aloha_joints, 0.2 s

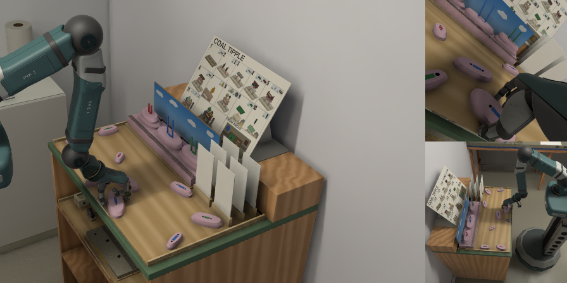R joints 0 56 136 -51 2, 444 17 28, 3 2 -100, 100 -3 3, 39, tips 15 9 124, 15 84 125, 7 43 74. Torso joints 807. Camera -8 -1338 1161, 42 73 -54, 89 -46 7
[-0.002, 0.983, 2.374, -0.888, 0.042, 0.41, 0.015, 0.009, 0.124, 0.015, 0.084, 0.125, 0.007, 0.043, 0.074, 0.807]

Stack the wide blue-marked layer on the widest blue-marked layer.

[-0.002, 1.002, 2.360, -0.892, 0.042, 0.35, 0.015, 0.013, 0.124, 0.015, 0.079, 0.125, 0.007, 0.043, 0.073, 0.807]
